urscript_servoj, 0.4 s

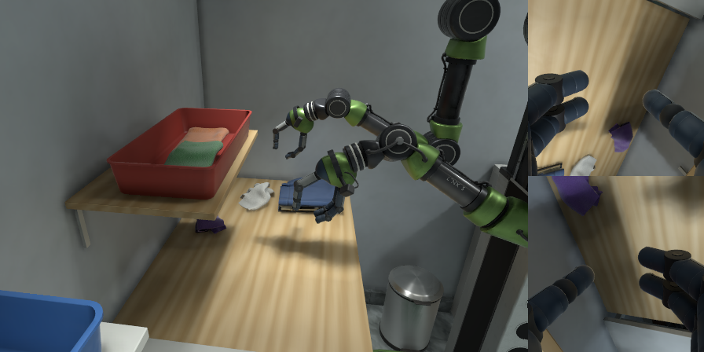R joints 0 -6 126 -11 -53 -164, 560 -234 378, 47 0 -89, -86 22 -45, 35, tips 0 -26 146, 12 26 147, -12 26 147. L joints -19 -19 138 -30 -57 -146, 466 163 388, 48 1 -88, 86 20 47, 42, tips 0 30 145, 12 -29 147, -12 -29 146. Torso joints 803. Base. Camera 470 873 806, 12 -90 -43, -99 -14 0
servoj([-0.0085, -0.1063, 2.1930, -0.1871, -0.9247, -2.8580]) # right
rq_move(185) # right
set_thumb([0.000, -0.026, 0.146]) # right
set_index([0.012, 0.026, 0.147]) # right
set_middle([-0.012, 0.026, 0.147]) # right
servoj([-0.3253, -0.3386, 2.4147, -0.5248, -0.9908, -2.5554]) # left
rq_move(170) # left
set_thumb([0.000, 0.030, 0.145]) # left
set_index([0.012, -0.029, 0.147]) # left
set_middle([-0.012, -0.029, 0.146]) # left
set_torso([0.803])
set_base([0.000, 0.000, 0.0000])

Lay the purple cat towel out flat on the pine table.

servoj([0.0019, -0.1125, 2.1803, -0.1811, -0.9045, -2.8628]) # right
set_index([0.012, 0.025, 0.147]) # right
set_middle([-0.012, 0.025, 0.147]) # right
servoj([-0.3246, -0.3533, 2.4048, -0.5324, -0.9698, -2.5411]) # left
rq_move(171) # left
set_base([0.000, 0.000, -0.0001])
